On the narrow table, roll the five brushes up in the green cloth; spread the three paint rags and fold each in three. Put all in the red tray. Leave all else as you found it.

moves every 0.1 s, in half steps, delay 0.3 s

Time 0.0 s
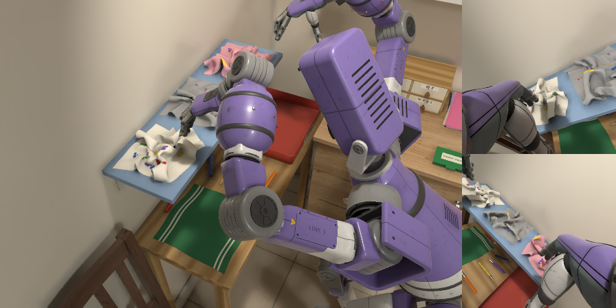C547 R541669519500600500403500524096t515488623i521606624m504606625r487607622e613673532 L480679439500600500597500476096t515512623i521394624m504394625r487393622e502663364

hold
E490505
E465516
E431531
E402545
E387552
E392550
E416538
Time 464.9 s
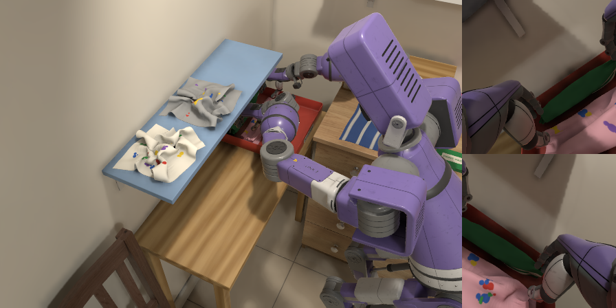C547 R525773587477597512414474544033t515523624i521571626m504571625r487572622e629722553 L503774542477597512586526456033t515477624i521429625m504428625r488429622e523723451

B490500503
L500498500 B475500507
B461501512
B452501514
B452500514
B462500511
B476500507
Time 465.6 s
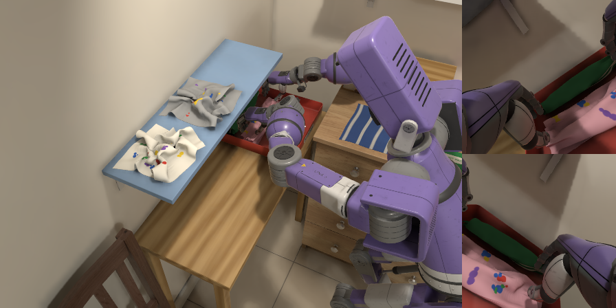C547 R528774583477597512413474543033t515523624i521571626m504571625r487572622e634722548 L507774537477597511587525457033t515477624i521429625m504428625r488429622e531723444

hold
hold
hold
hold
hold
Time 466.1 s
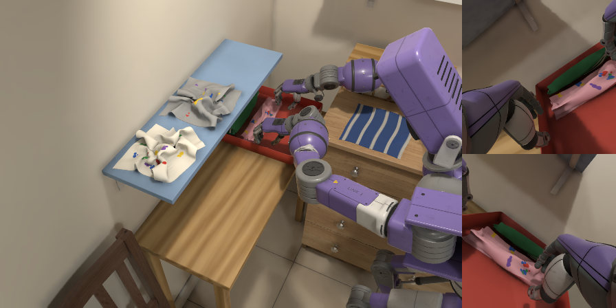C547 R540773568476596511412474539034t515523624i521571626m504571625r487572622e645722539 L521773521476597511588526461033t515477624i521429625m504428625r488429622e545723431

hold
hold
R503484469500502500500 L500484470500502500500
R508466439500504500500 L500466438500504500500
R508458427500504500500 L498460426500504500500
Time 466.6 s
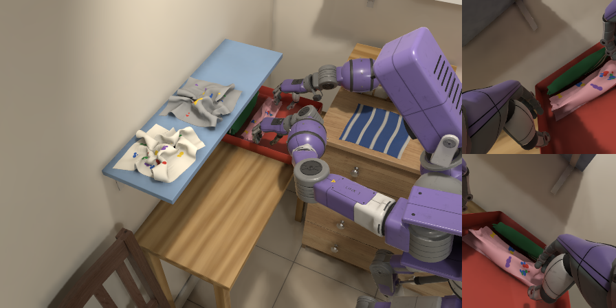C547 R539773568476597511412474539034t515523624i521571626m504571625r487572622e644722539 L520773522477597511588526461033t515477624i521429625m504428625r488429622e544723432

R507460425499504498500 L498458426500504500500e449476432
R505460431499506498500 L498458430500504500500e455474431
R502456433 L497456431499504498500e463474436
R497448433499502498500 L492448431
R496442434 L489442431496502497500
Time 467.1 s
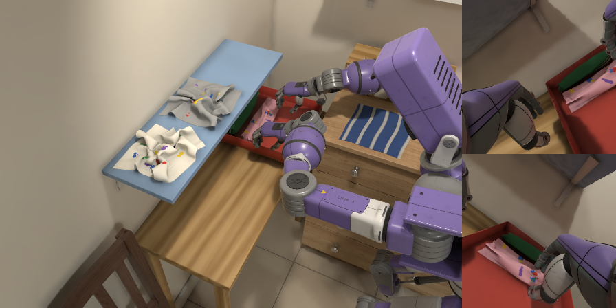C547 R540765553477597512413474542034t515523624i521571626m504571625r487572622e648720540 L519765507476596512587526458033t515477624i521429625m504428625r488429622e533719418

R495440437498500496500 L489438433497500495500
R494436435 L489434433
R491434434498500496500e457476501 L487432434498500496500e484458438
R490434435497500495500 L485432435496500497500
R488432440 L484432438496500497500
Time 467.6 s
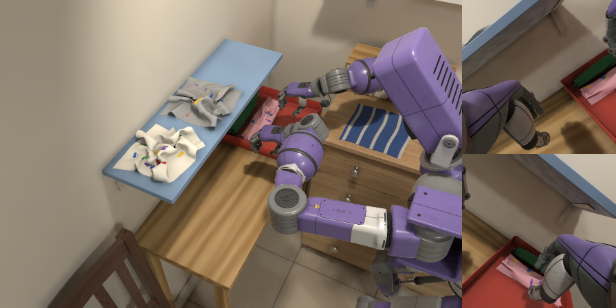C547 R540751535478597512414475544034t515523624i521571626m504571625r487572622e644718540 L517751489478597512586524456033t515477624i521429625m504428625r488429622e524712400

R486432446498498496500 L484434445497500495500
R481426453497496495500 L479426454497502495500
R476424461496496493500 L477422462497502495500e501460465
R474418464497494495500e444454485 L475420466496502493500e502452471
R476418468497494495500 L475420471496504493500
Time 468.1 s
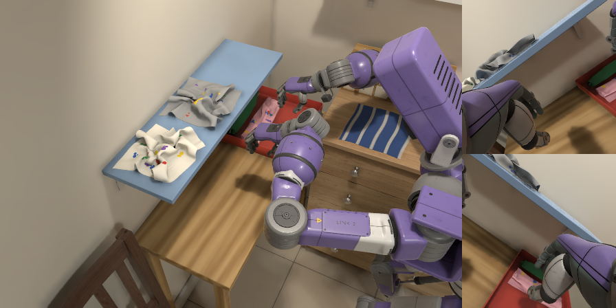C547 R537732518481598510413479544034t515523624i521571626m504571625r487572622e631712539 L513732472481598510587521455033t515477624i521429625m504428625r488429622e521702384

R474418469497494495500 L473418471497504495500
R472422470498494492500 L473422471497504495500
R471428472499494494500 L475428475497504495500
R470436475497494495500 L473434480494502494500
R460454485497492495500 L465448494494502494500
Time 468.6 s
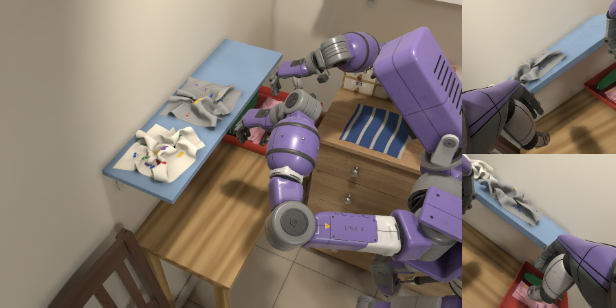C547 R531712509486599506410485541034t515523624i521571626m504571625r487572622e615700534 L508712463487599508587515452033t515477624i521429625m504428625r488429622e522691376

R449472498498492492500 L455464506497502495500
R438478507498490492500 L444472515496504493500
R431480508497490495500 L436474517496504493500e508474539
R427484513497490495500 L436476521497502495500
R430488513499490494500 L439478522497502495500
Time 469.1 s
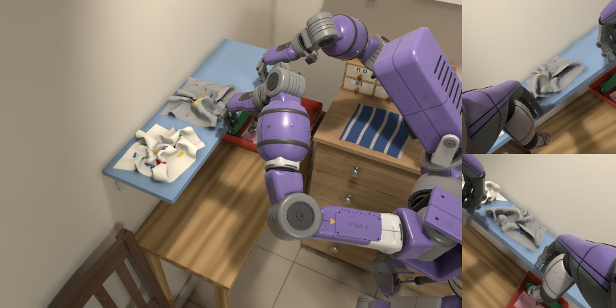C547 R521695503493600503406493535034t515523624i521571626m504571625r487572622e602690525 L498694459494600504586508449033t515477624i521429625m504428625r488429622e524684378

R457494510501494497500 L462490514
L485498506
hold
hold
hold
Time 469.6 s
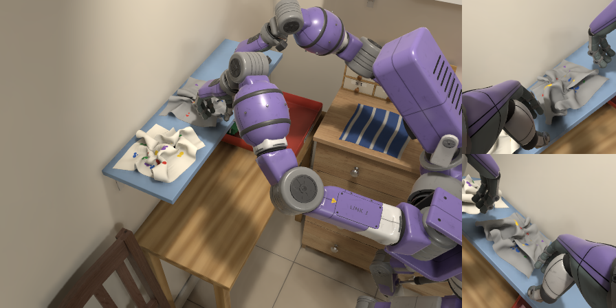C547 R504691506500600500403500526034t515523624i521571626m504571625r487572622e589683512 L483689463500600501585500447033t515477624i521429625m504428625r488429622e527679390

hold
R498500501
L500500500
hold
R500502500
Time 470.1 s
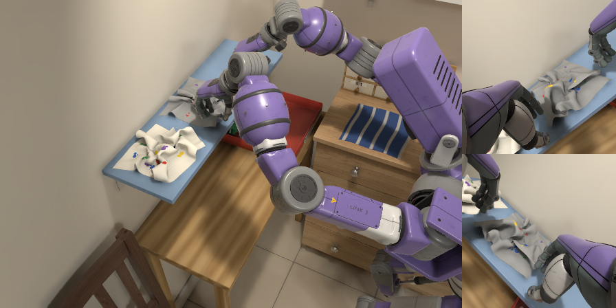C547 R504691506499600501403499526034t515523624i521571626m504571625r487572622e590683512 L483689464499600501585501447033t515477624i521429625m504428625r488429622e526679390

hold
hold
R495510496500502500500t500501500i500499500m500499500r500499500
R492522493500506500500t500502500i500497500m500498500r500498500
R489526492500506500500t500506499i500496499e498508501
R489524492500506500500t500502500i500497500m500498500r500497500e500506500
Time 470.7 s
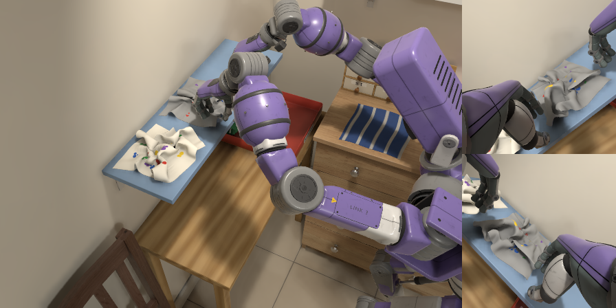C547 R504691506499600501403499526034t515523624i521571626m504571625r487572622e589683512 L483689464499600501585501447033t515477624i521429625m504428625r488429622e526679390

R490522494499506503500t500505499i500497499 L500500500
R490522494499506503500t501511497i500493498m500496499
R492520498t500499500i500501500m500499500
R491516500501504502500i500503501
R491512500501506502500
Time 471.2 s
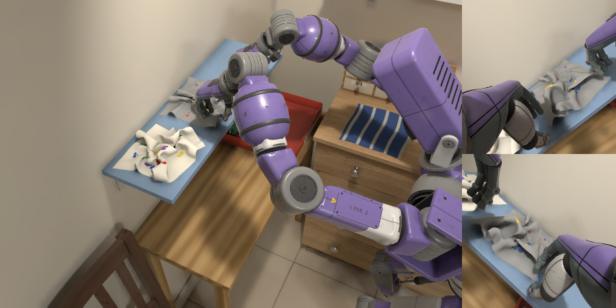C547 R501697504499600501405499531027t515526624i521567625m504569625r487569622e589686513 L483689464499600501585501447033t515477624i521429625m504428625r488429622e526679390

R491512500501504502500
R490508503501502502500
R489504504
R489502504
R491502505
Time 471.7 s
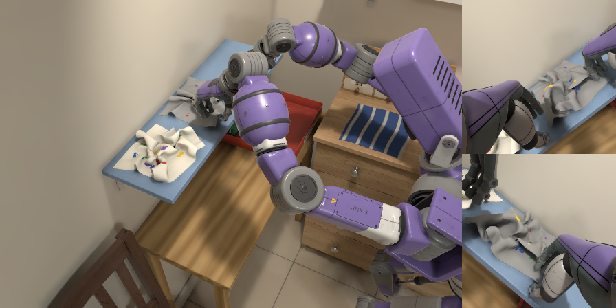C547 R498702504497600501407497536026t515526624i521567625m504567625r487568622e588688512 L483689464499600501585501447033t515477624i521429625m504428625r488429622e526679390

R495502503
R498504501
R500508500
R500508500
hold
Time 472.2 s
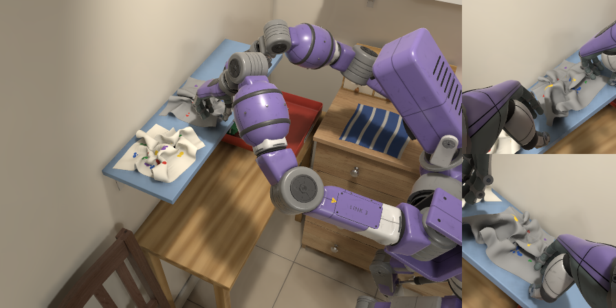C547 R496703505497600501407496536026t515526624i521567625m504567625r487568622e586688511 L483689464499600501585501447033t515477624i521429625m504428625r488429622e526679390

hold
Rt500501501i500498500m500498500r500498500
R496508502t500503500m500499500r500494500
Rt501511498i500494499m500497499
R495508503t501514496i500493498m500496499r500495500
Rt502519494i500490497m500494498
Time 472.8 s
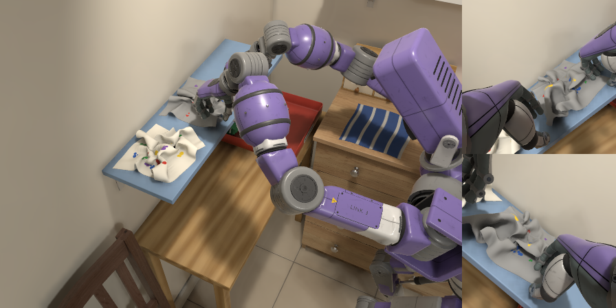C547 R496703505496600501407496536024t515527624i521566625m504566625r487566622e586689511 L483689463499600501585501447033t515477624i521429625m504428625r488429622e526679390

R496504502t502516494i499491497m500494498r500498500
R498502501t501510497r500498500
R498502501i500494499m500497500
R496502502t501508497i500493498r500498500
Rt501509497i500492498m500497500r500497500
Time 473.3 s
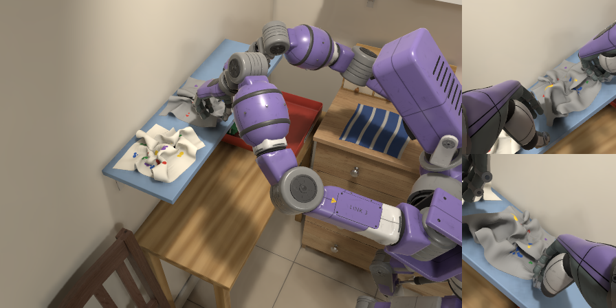C547 R495704506496600501407496536000t516543620i521557623m504560623r487560622e586689510 L483689464499600501585501447033t515477624i521429625m504428625r488429622e526679390

R496504502t501510496i500491497m500497499r500497500
R496504502m500497499
R496504502t501511496i499490497m500497499r500498500
R496504502
R496504502m500497500
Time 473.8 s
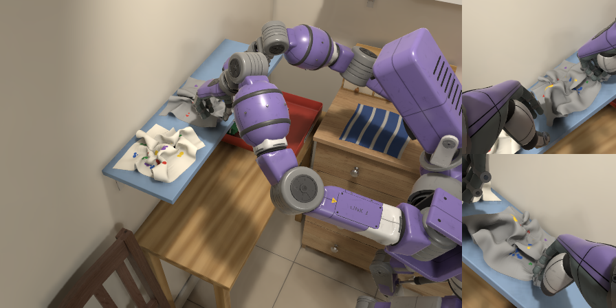C547 R494704506496600501407496536000t517544621i521557624m504557623r487556622e586689510 L483689463499600501585501447033t515477624i521429625m504428625r488429622e526679390

Rt501512495i500489496r500499500
Rm501497499r500498500
Rt501513495m501497499
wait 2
R501498502i498488496m500496499
R502490504499502498500
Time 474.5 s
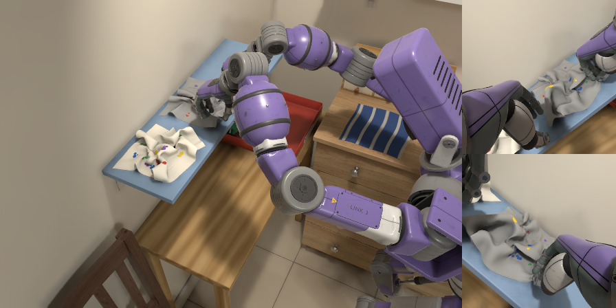C547 R494703506496600501407496536000t516545621i522557625m504555624r487553622e585689509 L483689464499600501585501447033t515477624i521429625m504428625r488429622e526679390

R504486503t501513494r500499500
R504482500500502500500t502514494i499487495m500496498
R504482500r500499500
R503484501
R503490501r500499500
hold
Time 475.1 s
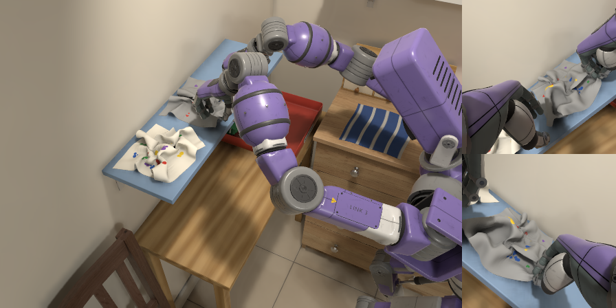C547 R495701506497600501407497537000t515544622i520556625m504554624r487552622e585687509 L483689464499600501585501447033t515477624i521429625m504428625r488429622e526679390

Rm501496498
hold
R501500502
R508492507
R517486511
R521482514
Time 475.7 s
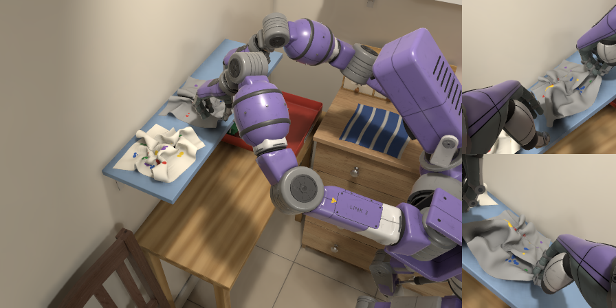C547 R495698506497600501407497537000t515544622i520556625m504554624r487551622e585685508 L483689464499600501585501447033t515477624i521429625m504428625r488429622e526679390

R522484515
R521484514
R522484515
R521488518
R522490520
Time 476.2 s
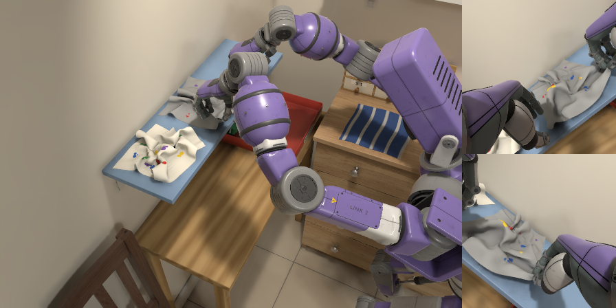C547 R500695510497600501407497537000t515544622i520556625m504554624r487551622e588685511 L483689464499600501585501447033t515477624i521429625m504428625r488429622e526679390

R522492520
R522492520e522494520
R522494520
R520494521
R511500512
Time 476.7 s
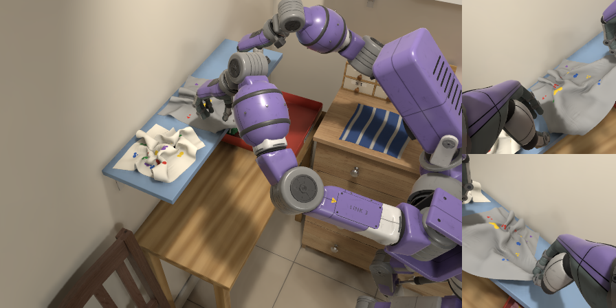C547 R506692515497600501407497537000t515544622i520556625m504554624r487551622e592684516 L483689464499600501585501447033t515477624i521429625m504428625r488429622e526679390

hold
hold
hold
hold
hold
R511492494501502502500
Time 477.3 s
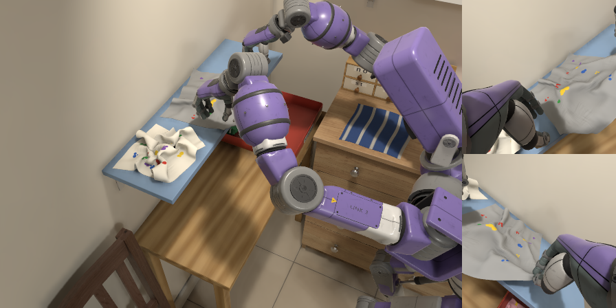C547 R509691518497600501407497537000t515544622i520556625m504554624r487551622e596684519 L483689464499600501585501447033t515477624i521429625m504428625r488429622e526679389

R523486488502502504500
R526484486503502505500
R525488487
R526488486502502504500
R526488486500502504500
R527488483500502504500
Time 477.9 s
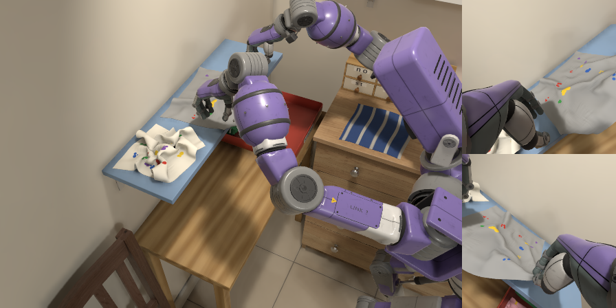C547 R513689516494600503408494538000t515544622i520556625m504554624r487551622e598684521 L483689464499600501585501447033t515477624i521429625m504428625r488429622e526679389

R527492483502500504500
R529492482503500505500
R531492481503502505500
R530492479503502505500
R527494483502502504500
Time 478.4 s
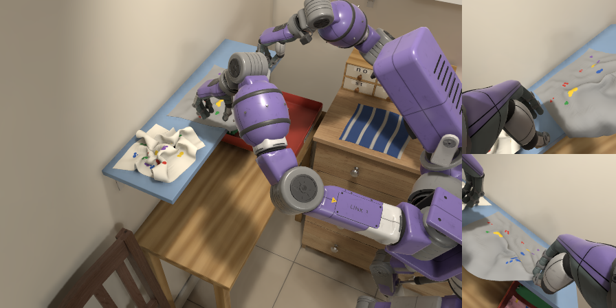C547 R519686512491599504409490540000t515544622i520556625m504554624r487551622e603684525 L483689464499600501585501447033t515477624i521429625m504428625r488429622e526679389

R517498489
R505498497498500501500
hold
hold
hold
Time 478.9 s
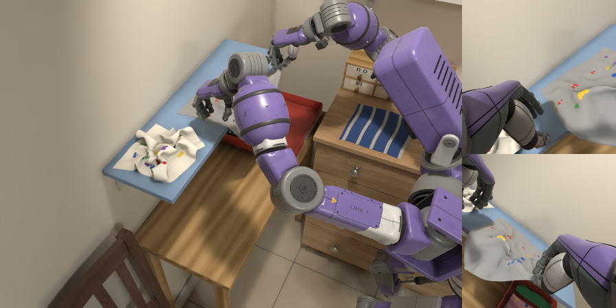C547 R527684507486599507410484541000t515544622i520556625m504554624r487551622e606685527 L483689464499600501585501447033t515477624i521429625m504428625r488429622e526679389

hold
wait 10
B505500500
B517500499
B530499499
B537499499
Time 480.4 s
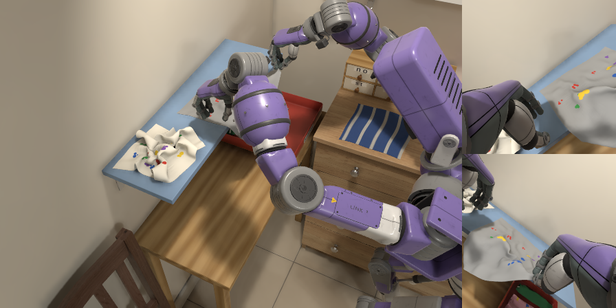C547 R527684507486599506410485541000t515544622i520556625m504554624r487551622e607685527 L483689464499600501585501447033t515477624i521429625m504428625r488429622e526679389

B533500499
B519500499
hold
hold
hold
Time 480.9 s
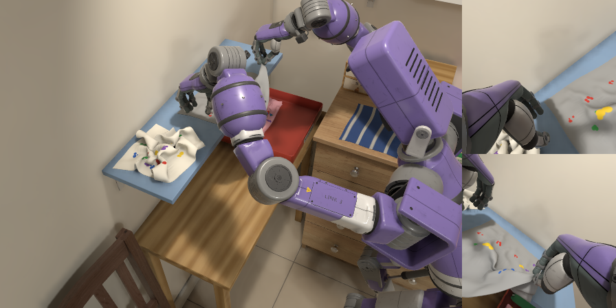C547 R514684515486599506410485541000t515544622i520556625m504554624r487551622e594685535 L469689472500600501585501447033t515477624i521429625m504428625r488429622e514679397

hold
hold
hold
hold
hold
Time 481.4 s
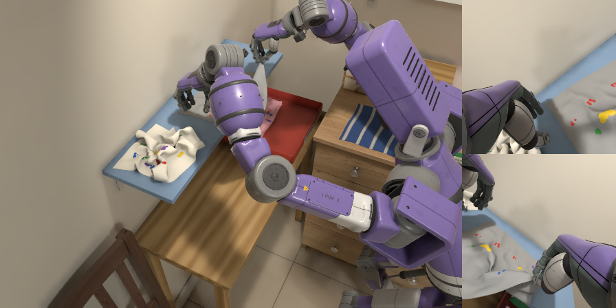C547 R514683515486599506410484541000t515544622i520556625m504554624r487551622e594685535 L470688472499600501584501446033t515477624i521429625m504428625r488429622e513679398

hold
R499510507499500498500 L489506517m500501500
R499520514498500497500 L481512531500498500500t500499500m501500500
R499524519497502495500 L478516539m500501500
R498522517497502495500 L477516538500498500500t501500500r500501500
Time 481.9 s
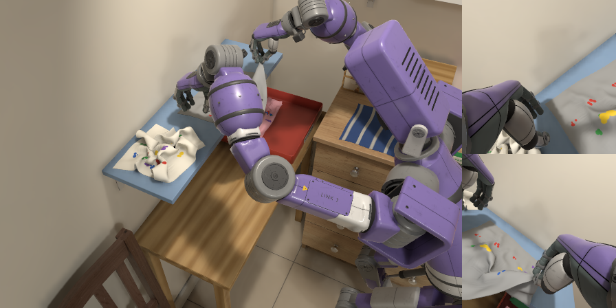C547 R514684515486599506410485541000t515544622i520556625m504554624r487551622e594685535 L469689472499600501584501446033t515477624i521429625m504428625r488429622e513679398

R498522513499500494500 L477516533t501496500i500502500m500501500
R500520512499500494500 L480514529t501500500i500501500
R500520512497500495500 L484516525500498500500t500501500
R499520510497500495500 L486518519
R499520510 L486520517498498501500
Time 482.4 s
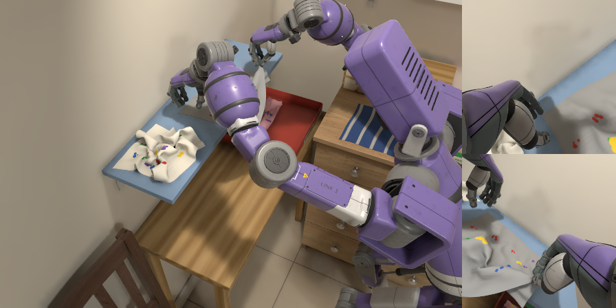C547 R514689519491599504410490542000t515544622i520556625m504554624r487551622e594688537 L463692481500600501585501448031t515476624i521430625m504430625r488429622e515679409

R500518509498500496500 L487518514
R500518509498500497500 L489518513500498500500
R499518507500500496500 L490518510
L495514507
R500502500499500498500
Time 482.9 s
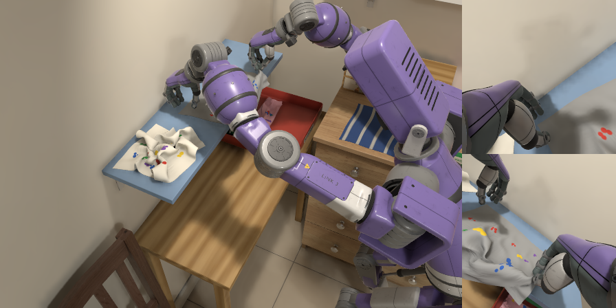C547 R514695522495600502409494542000t515544622i520556625m504554624r487551622e595691538 L459697487500600500586500449032t515477624i521430625m504430625r488430621e518680417

R500500500
L500498500
hold
hold
hold
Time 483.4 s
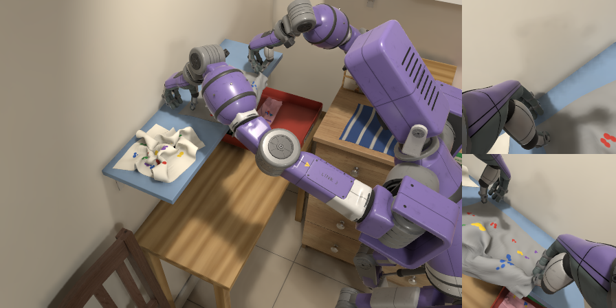C547 R514697523497600501409497542000t515544622i520556625m504554624r487551622e595692538 L458700488500600500586500450032t515477624i521430625m504430625r488430621e519681419

hold
R502498499
L502498499
hold
hold
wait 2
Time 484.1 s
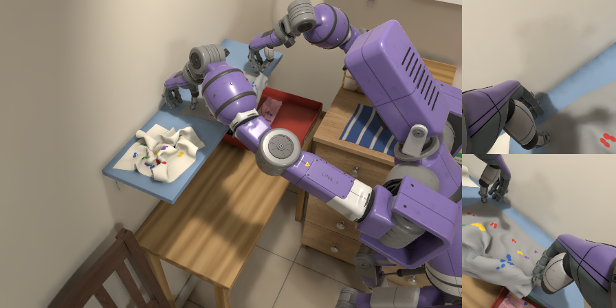C547 R514697523497600501409497542000t515544622i520556625m504554624r487551622e595691538 L458700488500600500586500449032t515477624i521430625m504430625r488430621e519681419

hold
L501506502
L504510503
L504512503
L503510501
L503510501
L503510501t500498500i500502500m500503500r500502500
L503508501t500496500m500501500r500505500
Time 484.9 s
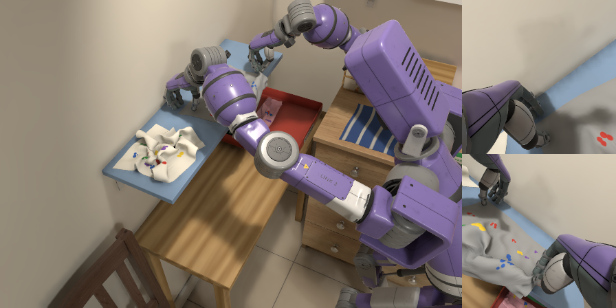C547 R514697523497600501409497542000t515544622i520556625m504554624r487551622e595691538 L459701489500600500586500450032t515477624i521430625m504430625r488430621e518682418

L504504498t501490498i499505499m500502499r500505500
L504504498t500496500i500503500m500503500r500502500
L502504499t501497500i500502500m500502500r500503500
L502504499t501491498i500506499m500504500r500503500
L504504498t502481494i499511497m500506498r500504500
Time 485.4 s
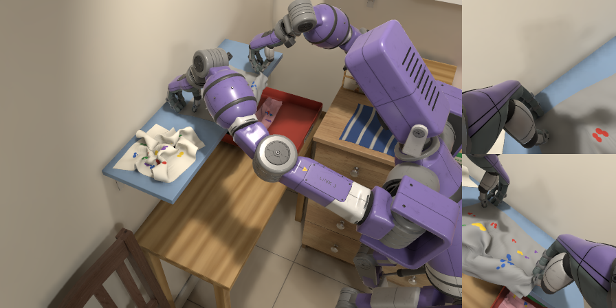C547 R514697523497600501409497542000t515544622i520556625m504554624r487551622e595691538 L460703489500600500586500449023t515471623i521434625m504432625r488434622e517683417

Lt502482494i499511497m500507498r500503500
L503502498t501488496i500508498m500505499r500503500
Li500506498m500504499r500503500
L504500498t500492497i500507498r500503500
L503502498t500491497i500508498m500503500r500503500
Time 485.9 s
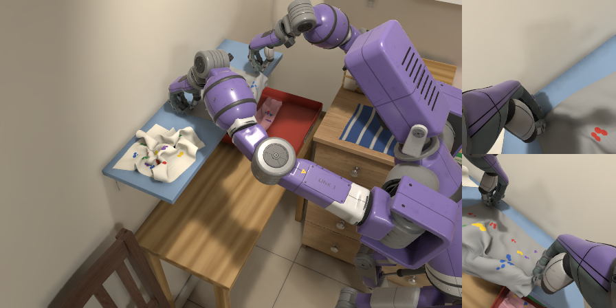C547 R514697523497600501409497542000t515544622i520556625m504554624r487551622e595691538 L461703488500600500586500450000t517456620i520442623m504440623r488439622e516684415

L504502498i500509498
L503502498t500490496i500510497m500503500r500502500
L504502498i499511496m500504499r500503500
Lt500489495
hold
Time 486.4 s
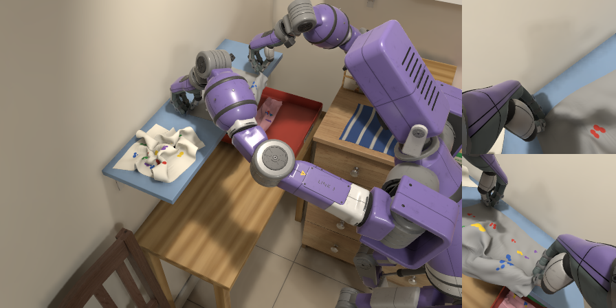C547 R514697523497600501409497542000t515544622i520556625m504554624r487551622e595691538 L462703488500600500586500450000t517455621i521442624m504443623r488443622e515684414

Li500511496r500501500
Lm500503499
Li500512496
Lt501488495
Lr500501500
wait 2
R487506505 Lm500503499
R475514512499500498500
R471516514 Lt500487495i499512496
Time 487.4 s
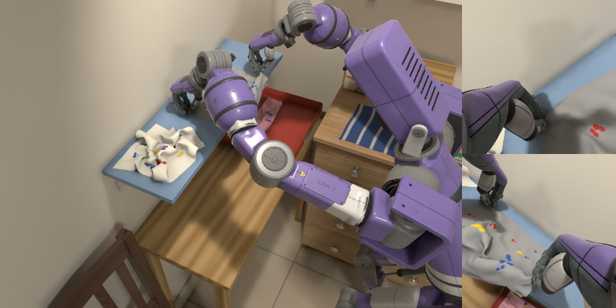C547 R514697523497600501409497542000t515544622i520556625m504554624r487551622e595691538 L462703487500600500586500450000t517456621i522442625m504446623r488447622e515684413

R475512514499500498500
R486506508t501509497i500490497m500497499r500502500 Li499513496r500501500
R493504504t500499501i501497499m500502500r500506500 Lt500486494m501503499
R497502502t500491502i501502500m500504501r500508500 Lr500501500
Rt499490502i500503500m500505501 Li498514495r500501500
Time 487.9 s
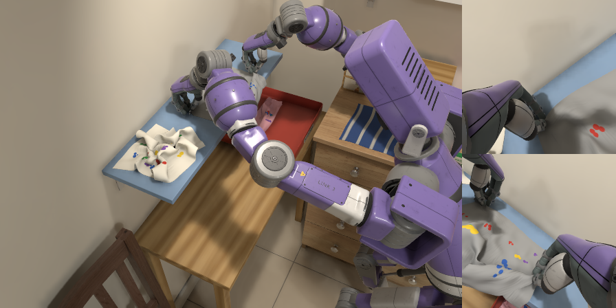C547 R509700525498600501409498542000t515544622i520556625m504554624r487551622e592692536 L462703487500600500586500450000t517455621i522442625m504447623r488447622e515684413

R498500501t500490502i500506501m500505501r500505500 Lt500485494m500503499r500501500
R496500502t500495501i500503500
Rt500496500i500504500m500504500r500504500 Lm500503499r500501500
R496500500t500498500i500502500m500502500r500502500 Li499515494m500504498
R492496502t500496500i500504500m500504500r500504500 Lt501484493r500501500
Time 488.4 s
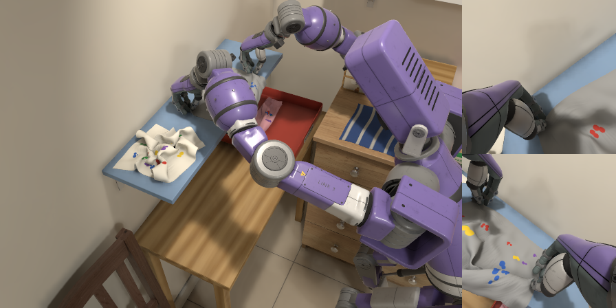C547 R508700526499600501409498542010t515535624i521559625m504559625r487559622e591692536 L462703487500600500586500450000t517456622i521443626m504447623r488449622e515684413

R490490503499502498500t500498500i500502500m500502500
R490484506t500495500i500504500m500505500r500505500
R488482507t500498500i500502500m500502500r500502500
R488484507499502498500t500495500i500505500m500505500r500504500
R485488506m500503500
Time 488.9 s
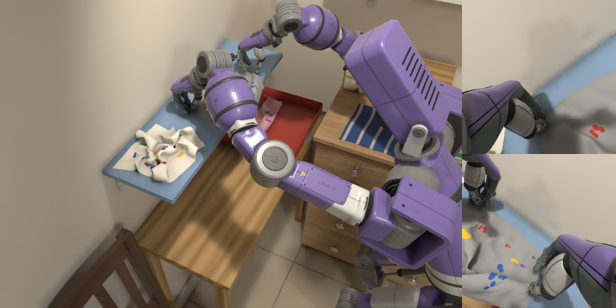C547 R507700527499600500409499542019t515530624i521564625m504564625r487564622e590691535 L462703487500600500586500450000t517456622i521443626m504447624r488450622e515684413

R478496510
R469502515500502500500
R463508520
R462510519
R459512521503502501500
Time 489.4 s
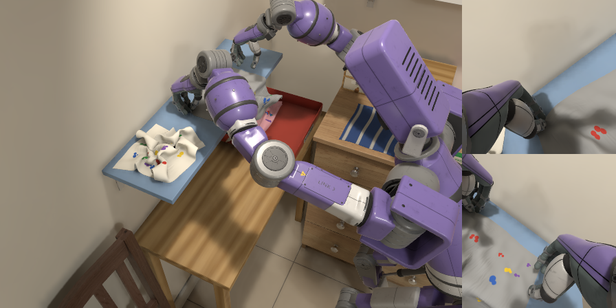C547 R503695528500600500410500544030t515524624i521570625m504570625r487570622e586688531 L462703487500600500586500450000t517455622i521443626m504447624r488450622e515684413

R461512520
R473508513
hold
hold
hold
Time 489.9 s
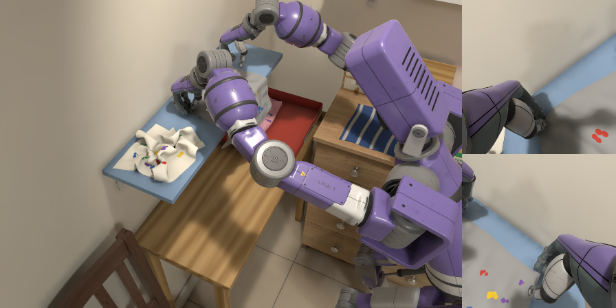C547 R492698534501600500411501545031t515524624i521570625m504570625r487570622e579687524 L462703487500600500586500450000t517455622i521443626m504447624r488450622e515684413

hold
hold
hold
hold
hold
